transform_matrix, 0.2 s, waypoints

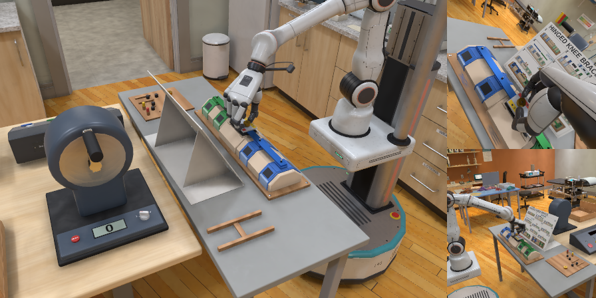R 553 -2 92, 0 0 -100, 87 49 0, 17, tips 24 40 155, 24 94 156, 9 62 105, -14 57 94, -30 56 85. Base. Camera 1107 1013 825, -34 -73 -59, -91 41 2
matrix: -0.494 0.870 0.002 0.553 0.870 0.494 0.000 -0.002 -0.001 0.001 -1.000 0.092; gripper: 0.017; thumb: 0.024 0.040 0.155; index: 0.024 0.094 0.156; middle: 0.009 0.062 0.105; ring: -0.014 0.057 0.094; little: -0.030 0.056 0.085
base: 0.000 0.000 0.000

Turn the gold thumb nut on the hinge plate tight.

matrix: -0.624 0.782 -0.001 0.553 0.782 0.624 0.008 -0.002 0.007 0.004 -1.000 0.092; middle: 0.008 0.062 0.105; ring: -0.014 0.057 0.093
